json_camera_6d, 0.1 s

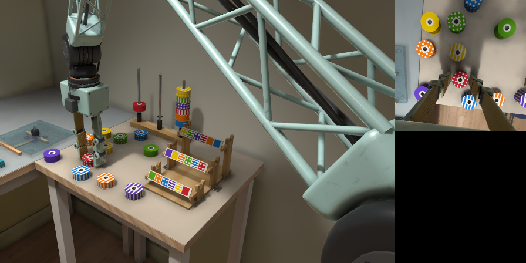R -342 74 1072, -7 89 44, 83 30 -47, 60. Base. Camera 596, 7 -89 -44
{"arm": {"position": [-0.342, 0.074, 1.072], "rotation": [0.555, -0.337, 0.760, 0.829, 0.297, -0.474], "gripper": 0.060}, "base": [0.000, 0.000, 0.000]}

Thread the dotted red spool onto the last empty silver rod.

{"arm": {"position": [-0.342, 0.075, 1.072], "rotation": [0.555, -0.337, 0.761, 0.829, 0.297, -0.474], "gripper": 0.047}, "base": [0.000, 0.000, 0.000]}
